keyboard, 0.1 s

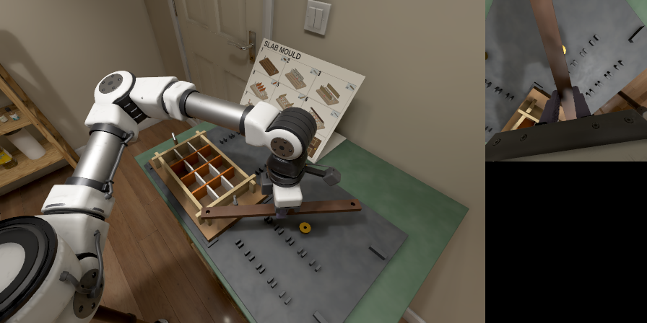R 67 462 270, 1 100 0, 3 0 -100, 25. Base. Camera 596, -3 74 67, 100 4 0

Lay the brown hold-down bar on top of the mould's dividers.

> a18 r4 w14 e4 x25
